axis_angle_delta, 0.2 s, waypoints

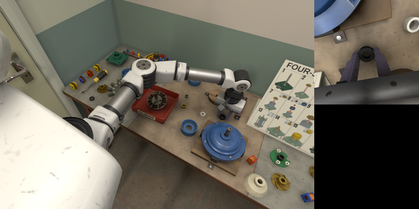R 775 -271 818, -1 1 -100, 2 100 1, 30. Base. Camera 199 -266 1499, 54 34 -77, 53 -85 -1

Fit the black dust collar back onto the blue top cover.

position: 0.0 0.0 3.2; rotation: -0.56 -0.78 0.29 0.1; gripper: 0.0
base: 0.0 0.0 0.0
